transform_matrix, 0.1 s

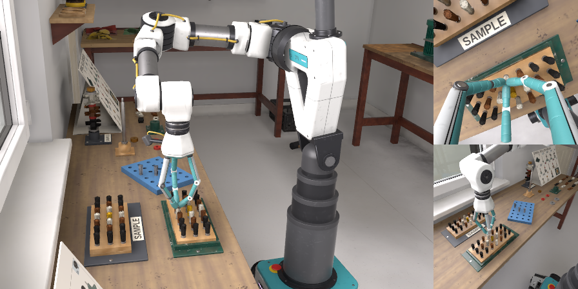R 458 95 72, 0 0 -100, -87 -49 0, 2, tips 0 -7 200, 7 4 198, -5 4 198. Base. Camera 691 1234 700, -26 -89 -37, -96 27 2
matrix: 0.488 -0.873 0.001 0.458 -0.873 -0.488 -0.003 0.095 0.003 0.000 -1.000 0.072; gripper: 0.002; thumb: 0.000 -0.007 0.200; index: 0.007 0.004 0.198; middle: -0.005 0.004 0.198
base: 0.000 0.000 0.000

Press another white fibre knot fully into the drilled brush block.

matrix: 0.488 -0.873 0.003 0.440 -0.873 -0.488 -0.001 0.095 0.002 -0.002 -1.000 0.082; gripper: 0.001; thumb: 0.000 -0.007 0.199; index: 0.006 0.003 0.198
